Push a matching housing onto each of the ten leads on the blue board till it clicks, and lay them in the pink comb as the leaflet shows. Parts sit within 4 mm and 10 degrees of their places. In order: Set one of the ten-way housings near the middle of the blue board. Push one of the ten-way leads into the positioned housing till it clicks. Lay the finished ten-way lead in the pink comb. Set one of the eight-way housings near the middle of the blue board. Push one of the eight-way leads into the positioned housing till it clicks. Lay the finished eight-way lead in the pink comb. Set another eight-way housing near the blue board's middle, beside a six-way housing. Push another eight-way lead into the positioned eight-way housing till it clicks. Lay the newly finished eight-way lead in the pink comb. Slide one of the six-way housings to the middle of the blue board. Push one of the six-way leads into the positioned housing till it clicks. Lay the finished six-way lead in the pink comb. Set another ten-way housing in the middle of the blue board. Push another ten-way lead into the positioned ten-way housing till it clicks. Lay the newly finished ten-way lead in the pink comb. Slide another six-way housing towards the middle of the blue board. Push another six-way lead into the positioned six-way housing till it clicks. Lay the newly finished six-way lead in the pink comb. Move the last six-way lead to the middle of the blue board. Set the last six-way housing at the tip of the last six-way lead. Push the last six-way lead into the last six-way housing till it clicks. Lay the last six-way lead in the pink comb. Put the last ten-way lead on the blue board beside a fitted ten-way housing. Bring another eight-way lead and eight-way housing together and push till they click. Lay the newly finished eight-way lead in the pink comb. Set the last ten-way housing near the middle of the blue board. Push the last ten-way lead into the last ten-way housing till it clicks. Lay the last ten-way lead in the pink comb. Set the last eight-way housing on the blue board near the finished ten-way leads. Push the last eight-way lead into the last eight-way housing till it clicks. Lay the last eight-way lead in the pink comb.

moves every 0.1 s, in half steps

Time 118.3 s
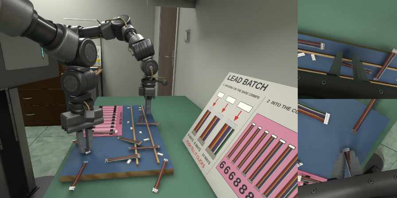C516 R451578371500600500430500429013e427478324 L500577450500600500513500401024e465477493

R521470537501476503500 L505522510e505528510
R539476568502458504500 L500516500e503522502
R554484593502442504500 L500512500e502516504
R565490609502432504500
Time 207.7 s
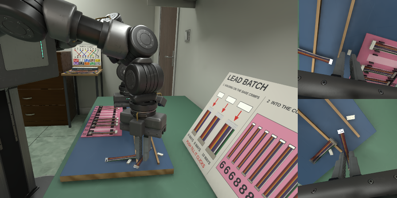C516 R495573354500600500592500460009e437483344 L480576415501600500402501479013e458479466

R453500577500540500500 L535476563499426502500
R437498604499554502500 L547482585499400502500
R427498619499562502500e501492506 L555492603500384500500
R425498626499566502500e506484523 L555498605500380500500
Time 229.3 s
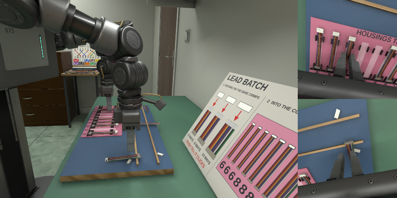C516 R486573365500600500513500401015e435477341 L450577460501600500513500401009e465479511

hold
L500506500
L500510500
L500512500
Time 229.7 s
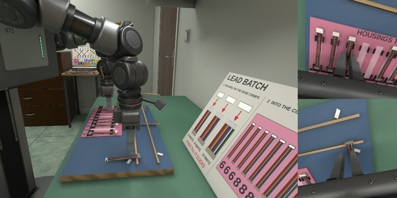C516 R486573365500600500513500401015e435477341 L450578460501600500513500401009e465480511

L500508500500502500515
L500504500500502500506
hold
hold
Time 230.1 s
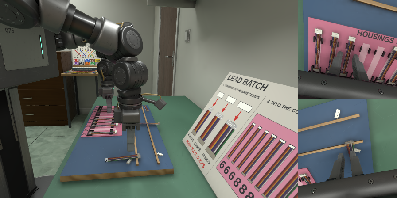C516 R486573365500600500513500401015e435477341 L451579460502600500512500401024e465481511

hold
hold
L500498500
L500490500
L503482502500496500485
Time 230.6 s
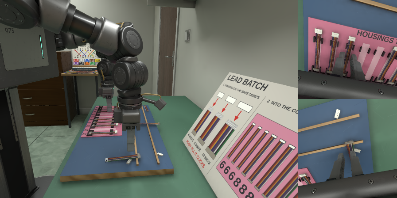C516 R486573365500600500513500401015e435477341 L451579460501600500512500401015e465481511

L520474510500480500500
L541472522500458500500
L574476541499424502500
L602484557498398503500e485492574
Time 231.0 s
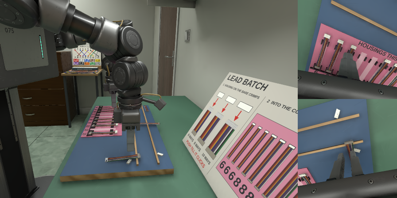C516 R486573365500600500513500401015e435477341 L458574464501600501538500408000e464477517

L619490566496382502500e484502576
L621496567496380502500e486508558
L619502566496380502500
L616504564497382501500
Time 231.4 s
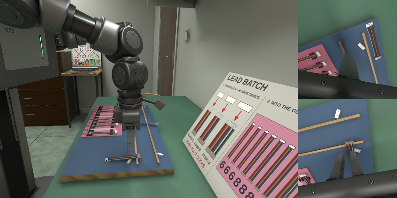C516 R486573365500600500513500401015e435477341 L479573475499600498589500455000e461479530

L592504550498406499500
L564504534498434499500
L534504517499466497500
hold
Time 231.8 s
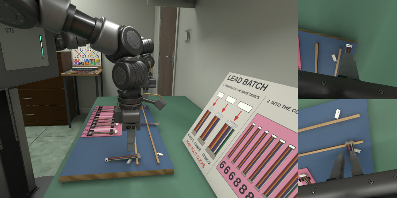C516 R487573365500600500513500401015e435477341 L496574485500600496599500514000e461482532

hold
hold
L500500500500500500500
L499502502
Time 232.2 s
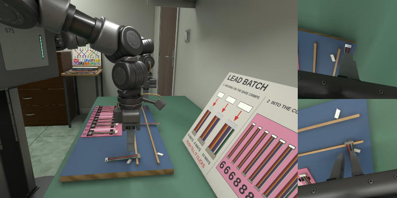C516 R486573365500600500513500401015e435477341 L496574485501600497599500514000e461483532

L497514508
L495526516
L496530514
L498522506
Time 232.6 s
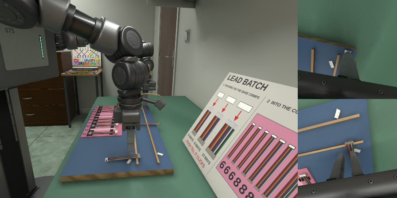C516 R486573365500600500513500401015e435477341 L495578487501600497599500515000e461485534

L500514500
L499508497
L498504499
L500502500
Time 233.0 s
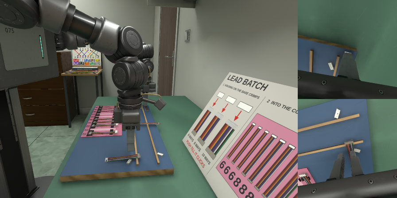C516 R486573365500600500513500401015e435477341 L495580487501600497599500514000e461486534

L506502499
L509502497
L510502495
L510502495
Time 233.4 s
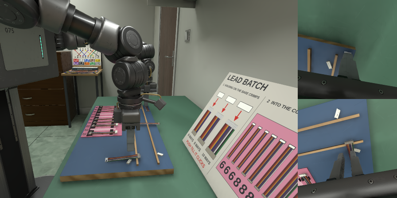C516 R486573365500600500513500401015e435477341 L497580486501600497599500515000e461487533

hold
L503500499
L502490501
L502480501
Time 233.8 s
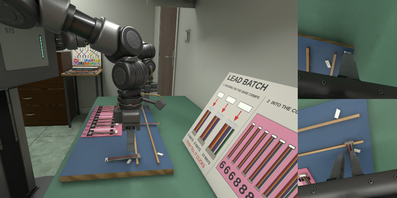C516 R486573365500600500513500401015e435477341 L497580486501600497599500514000e461486532

L500480500
hold
hold
hold
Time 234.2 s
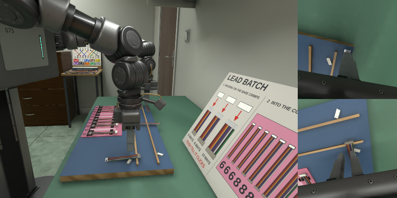C516 R486573365500600500513500401015e435477341 L497577486501600497599500514000e461485532

R497500501500518500508
R494500498500542500500
R488500497499574502500
R484500495501598503500
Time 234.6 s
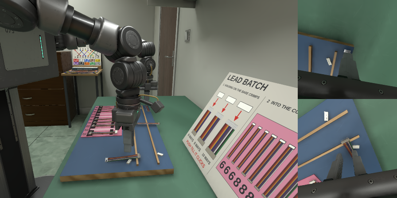C516 R485573365499600500478500402023e435479339 L497577486501600497599500514000e461485532

R483500494501612503500
R483500494503618502500
R483500494503618502500e488510471
R482500495503618502500e489504476
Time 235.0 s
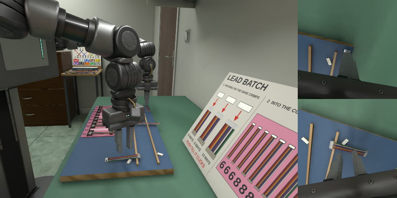C516 R482573364499600503415501447023e433483333 L497577486501600497599500514000e461485532

R482498495503620502500e488498475
R482500495503618502500e485502471 L500500500
R483500494503616499500e483504467
R483500494503618499500e482498469
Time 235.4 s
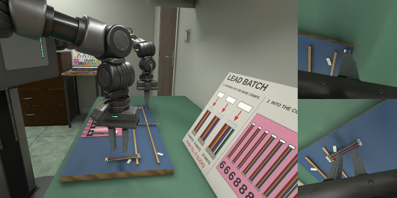C516 R478573363502600504403501525023e430483328 L497577486501600497599500514000e461485532

R483500494503618499500e484504473 Le501494496
R483500496503618499500e486504477
R483500496504618498500e487500480
R484502495502612497500
